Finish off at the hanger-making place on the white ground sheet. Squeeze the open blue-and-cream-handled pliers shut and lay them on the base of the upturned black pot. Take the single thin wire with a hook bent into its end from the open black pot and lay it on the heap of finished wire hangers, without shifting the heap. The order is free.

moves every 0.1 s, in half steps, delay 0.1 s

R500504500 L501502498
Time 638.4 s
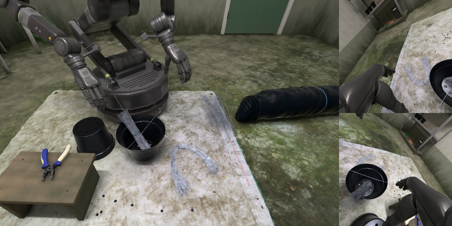C540 R426605396500600500569500428096t515488623i521606624m504606625r487607622l472604602e348520445 L507593424500600500431500572096t515512623i521394624m504394625r487393622l472396602e499560519

R500506500e506508516 L500506500
R498510499e512518533 L500510500
R499510497e515522541 L500512500
R501506498e514518534 L501506498
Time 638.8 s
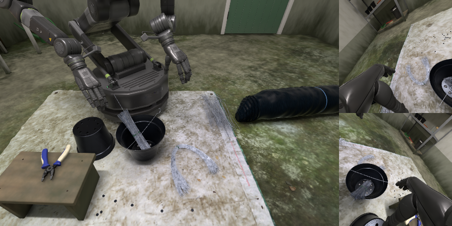C540 R425606397500600500569500428096t515488623i521606624m504606625r487607622l472604602e349522450 L507594424500600500431500572096t515512623i521394624m504394625r487393622l472396602e499562519

Re509508521
hold
hold
hold
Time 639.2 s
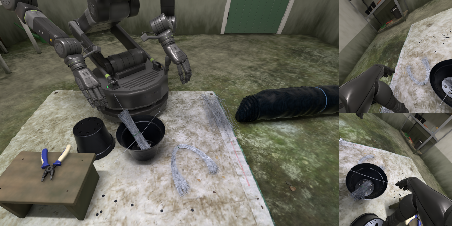C540 R426606396500600500569500428096t515488623i521606624m504606625r487607622l472604602e350523452 L507594424500600500431500572096t515512623i521394624m504394625r487393622l472396602e499562519

R493506491500510500500
R484510480500522500500
R476512470500534500500
R473514467500538500500
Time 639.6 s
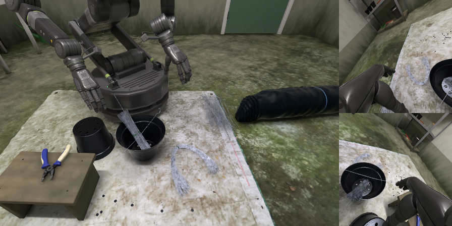C540 R423607393500600500560500420096t515488623i521606624m504606625r487607622l472604602e353526457 L507594424500600500431500572096t515512623i521394624m504394625r487393622l472396602e499562519

R470514463500542500500
R470514463500542500500
R469514465500542500500
R471516466502540501500
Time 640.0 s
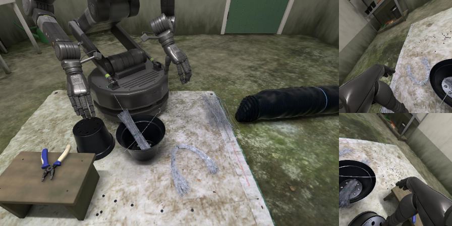C540 R418609387501600500539500408096t515488623i521606624m504606625r487607622l472604602e359531464 L507594424500600500431500572096t515512623i521394624m504394625r487393622l472396602e499562519

R471516466502540501500e542534518
R472514464499540502500e534528506
R471514466499542502500e529526499
R472512464500542500500e525524491
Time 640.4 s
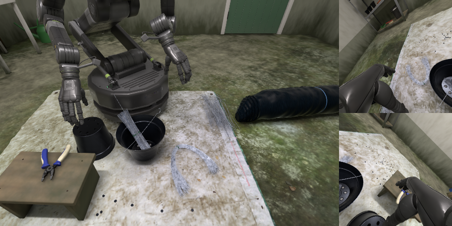C540 R412611380500600500509500400096t515488623i521606624m504606625r487607622l472604602e369539467 L507594424500600500431500572096t515512623i521394624m504394625r487393622l472396602e499561519

R469516465500542500500e523524486
R470514463500540500500e521522481
R471516466499540502500e518522477
R472514464499540502500e516522472
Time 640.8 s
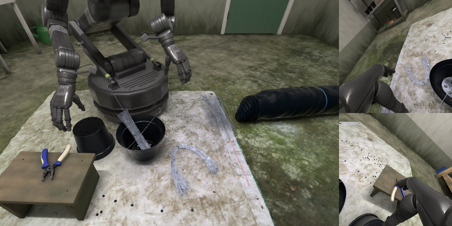C540 R407613374501600500485500401096t515488623i521606624m504606625r487607622l472604602e372542464 L507594424500600500431500572096t515512623i521394624m504394625r487393622l472396602e499561519

R471514466500542500500e514520467
R472512464500542500500e515520465
R472514464502540501500e521522465
R472516464502540501500e522522464
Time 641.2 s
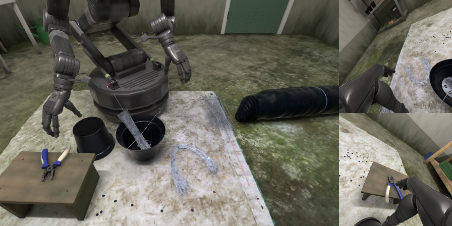C540 R401615368501600500458500409096t515488623i521606624m504606625r487607622l472604602e375546458 L507594424500600500431500572096t515512623i521394624m504394625r487393622l472396602e499561519

R472514464500540500500e519520460
R471514466499540502500e523520462
R469514465499540502500e533524464
R471514466500542500500e540524462
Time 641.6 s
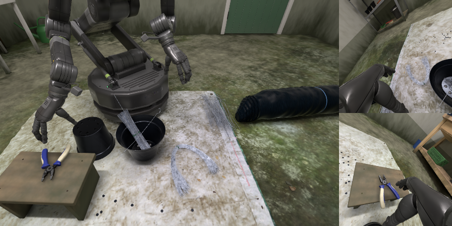C540 R395618360500600500433500426096t515488623i521606624m504606625r487607622l472604602e381552449 L507594424500600500431500572096t515512623i521394624m504394625r487393622l472396602e499561519

R471516466502542501500
R473518467502542501500
R475522468502540501500
R476526470500540500500
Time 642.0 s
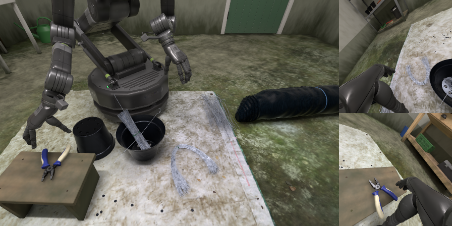C540 R390620355500600501417501445096t515488623i521606624m504606625r487607622l472604602e387555443 L507594424500600500431500572096t515512623i521394624m504394625r487393622l472396602e499561519

R477530471499540502500
R478532475499540502500
R483528480500534500500
R487524486500526500500
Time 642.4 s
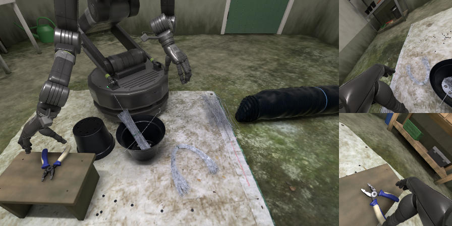C540 R386626349501600500404501471096t515488623i521606624m504606625r487607622l472604602e397558432 L507594424500600500431500572096t515512623i521394624m504394625r487393622l472396602e499561519

R493516491500516500500
hold
hold
hold
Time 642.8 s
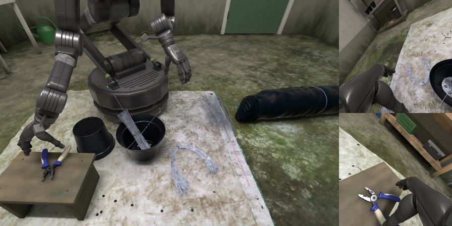C540 R385627348501600500402501478096t515488623i521606624m504606625r487607622l472604602e399558429 L507594424500600500431500572096t515512623i521394624m504394625r487393622l472396602e499561519

hold
hold
R501506498
R501508498
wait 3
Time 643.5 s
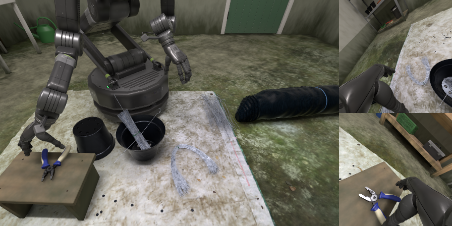C540 R385628348501600500403501478096t515488623i521606624m504606625r487607622l472604602e399558429 L507594424500600500431500572096t515512623i521394624m504394625r487393622l472396602e499561519

R500520504
R501538507501502503500
R502554510
R502552505
R500550504500502500500
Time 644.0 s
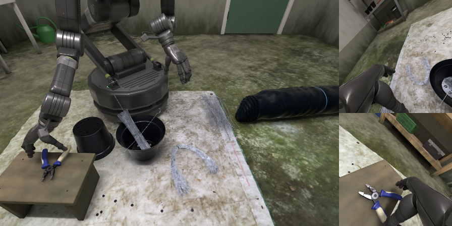C540 R385633349499600500402500479096t515488623i521606624m504606625r487607622l472604602e400558428 L507594424500600500431500572096t515512623i521394624m504394625r487393622l472396602e499561519

R500540500
R498526499
hold
R501506498
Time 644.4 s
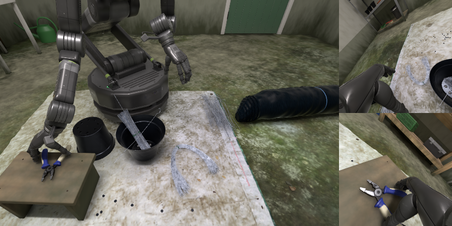C540 R385641350499600500402500479096t515488623i521606624m504606625r487607622l472604602e402558425 L507594424500600500431500572096t515512623i521394624m504394625r487393622l472396602e499561519

Rt500502501i500498501m500497500r500497500l500498501
Rt500505501i500495501m500495500r500495500l500497502
Rt500504501m500495500r500495500
Rt500505501i500494500m500495500r500495500
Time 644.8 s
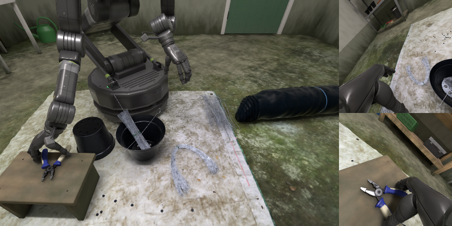C540 R385641349499600500402500479096t515490624i521603625m504604625r488604622l472603603e403558425 L507594424500600500431500572096t515512623i521394624m504394625r487393622l472396602e499561519

Rt500506500i500495500m500495500r500501500l500497502
Rt500504500i500495500m500495500r500501500l500496502
Rt500499500i500495500m500495500
Ri500495500m500499500
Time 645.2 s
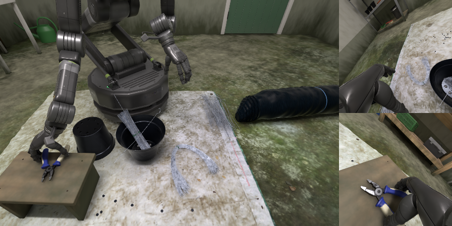C540 R385641349499600500402499479085t515496624i521595625m504598625r487602622l472598605e403558425 L507594424500600500431500572096t515512623i521394624m504394625r487393622l472396602e499561519

Ri500495500m500501500l500498501
Ri500495500
Ri500495500l501498501
Rt500506501i500497500m500498500r500499500l501495502
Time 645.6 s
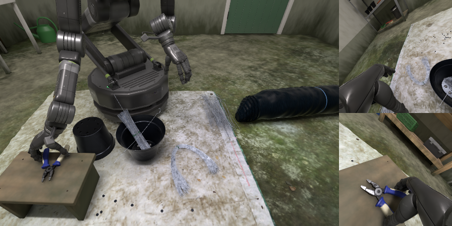C540 R385641349499600500402499479086t515493624i521590625m504598625r487602622l472596606e403558425 L507594424500600500431500572096t515512623i521394624m504394625r487393622l472396602e499561519

Rt500518502i500492500m500495500r500498500l501494502
Rt501530502i500487500m500491500r500496501l500495502
Rt501529501i500485500m500492500r500496501
Rt501522498i500484498m500491499r500496501l500499500
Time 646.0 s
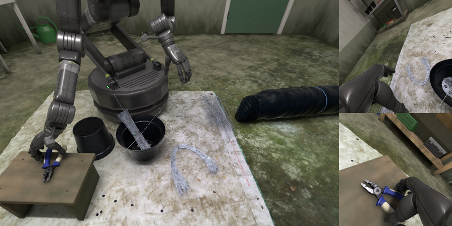C540 R385641349500600500402500479060t515511627i521581625m504591625r488600622l473590609e403558425 L507594424500600500431500572096t515512623i521394624m504394625r487393622l472396602e499561519

Rt501517497i499483498m500493500r500498500l500495500
Rm500495500l500495500
Rt502519496i499480497m500495500r500499500l500495500
Rt502522495i499479496m500494499r500498500l500495500
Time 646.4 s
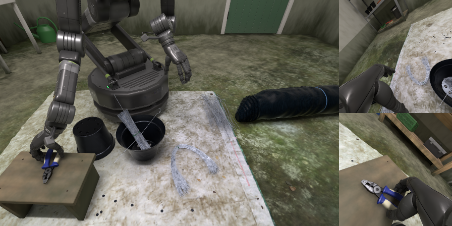C540 R385641349499600500402499479055t515513626i521581626m504585625r488597622l473586609e403558425 L507594424500600500431500572096t515512623i521394624m504394625r487393622l472396602e499561519

Rt503523495i499478496m500493499l500495500
Rt503526494i499476495m500491499l500493500
R500494500t503528494i499475495m500491499r500498500l500494500
R500480500
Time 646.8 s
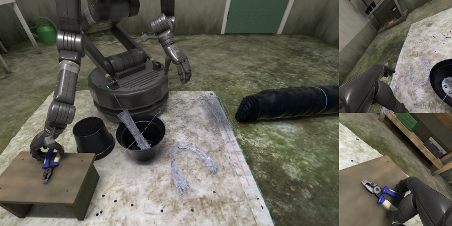C540 R385641350499600500402499479054t515511625i521579625m504582625r488595622l473578609e403558425 L507594424500600500431500572096t515512623i521394624m504394625r487393622l472396602e499561519

R500464504
R503454514t502530494i500478495r500498500
R503456523e477500540
R505466524e473498534
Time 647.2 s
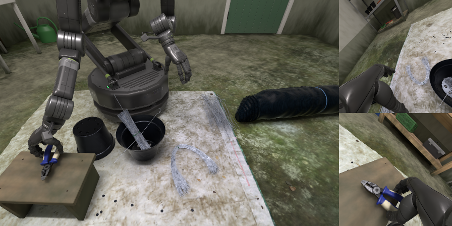C540 R386635351499600500402500479054t515511625i521579625m504581625r488593622l473575609e401559429 L507594424500600500431500572096t515512623i521394624m504394625r487393622l472396602e499561519

R504480517r500498500e478498521
hold
R501500503
Rr500498499
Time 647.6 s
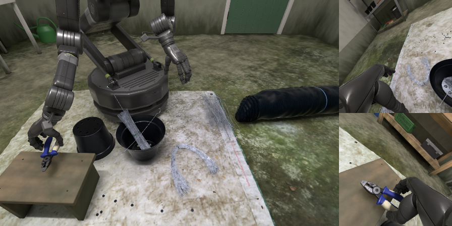C540 R386629354499600500402499479054t515511625i521579625m504582625r488591622l473575609e397559434 L507594424500600500431500572096t515512623i521394624m504394625r487393622l472396602e499562519

hold
R499502502r500497500
R501504518500496500500r500496500e480494517
R505504539500492500500e463490536
R509504567500486500500t503530494r500496500e445482559
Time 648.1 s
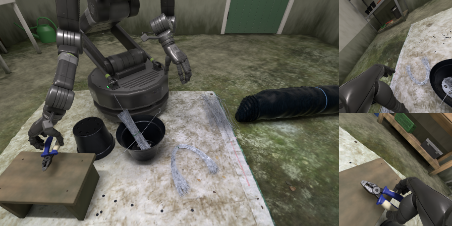C540 R387630357499600500402499478054t515511625i521579625m504582625r488586622l473575609e394558437 L507594424500600500431500572096t515512623i521394624m504394625r487393622l472396602e499561519

R510504589500484500500r500496500e437476573
R512506605501482498500e428464578
R512506609501480498500r500496500e432460578
R512506609501480498500e435454568
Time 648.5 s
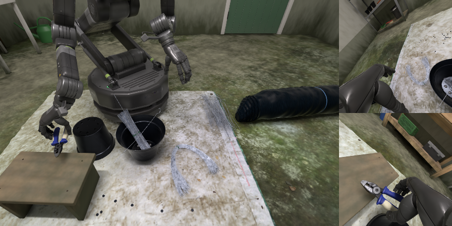C540 R389630374499600500405499468054t515511625i521579625m504582625r488582622l473575609e381552451 L507594424500600500431500572096t515512623i521394624m504394625r487393622l472396602e499561519

R512506609500480500500i499477495r500496499e448454567
R512506609500480500500e448450556
R513508608503480499500e455452550
R510516600503482499500e467460542
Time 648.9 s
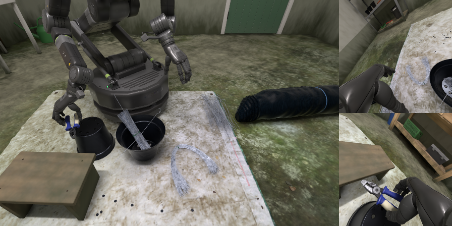C540 R391630395499600499411499455054t516511625i521578625m504581625r488580621l473575609e371543462 L507594424500600500431500572096t515512623i521394624m504394625r487393622l472396602e499561519

R510528585501484498500e484474537
R506546552500490500500e498494510
R503560525e504512480
R501556503e509518469
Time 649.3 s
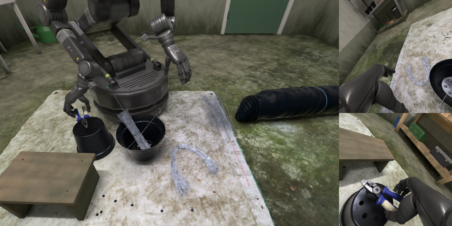C540 R392635409500600500415500447054t516511625i521578625m504581625r488580621l473575609e370540467 L507594424500600500431500572096t515512623i521394624m504394625r487393622l472396602e499562519

R500546500
R498532499
R500526500
R500516500
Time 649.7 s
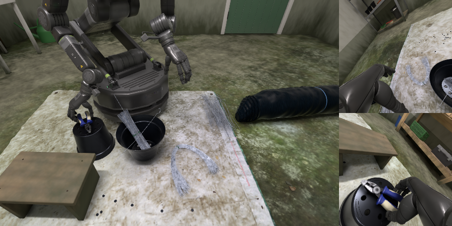C540 R392645410499600500415500447054t516511625i521578625m504581625r488580621l473575609e372543462 L507594424500600500431500572096t515512623i521394624m504394625r487393622l472396602e499561519

hold
hold
hold
R500504500t500516498i499488498m500497499r500499500
Rt501500500i500499500m500499500r500499500
